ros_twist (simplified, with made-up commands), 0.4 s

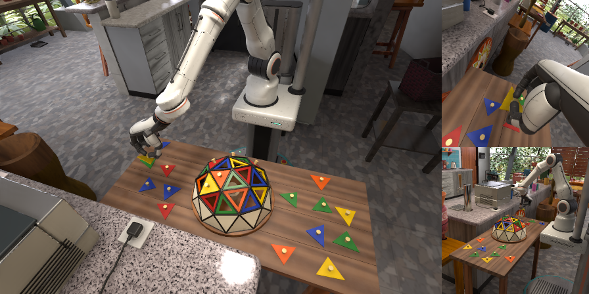R 566 -322 167, 14 -3 -99, -10 -99 2, 1, tips 24 50 155, 26 80 157, 9 64 91, -14 60 81, -31 58 74. Base. Camera 1008 186 789, -65 -29 -70, -36 93 -4

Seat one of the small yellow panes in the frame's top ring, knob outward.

twist: {linear: {x: -0.069, y: 0.210, z: 0.094}, angular: {x: 0.06, y: -0.16, z: -0.61}}
gripper: {position: 0.000}
thumb: {thumb_x: 0.000, thumb_y: 0.000, thumb_z: 0.000}
index: {index_x: 0.000, index_y: 0.000, index_z: 0.000}
middle: {middle_x: 0.000, middle_y: 0.000, middle_z: 0.000}
ring: {ring_x: 0.000, ring_y: 0.000, ring_z: 0.000}
little: {little_x: 0.000, little_y: 0.000, little_z: 0.000}
cmd_vel: {linear: {x: 0.000, y: 0.000}, angular: {z: 0.000}}
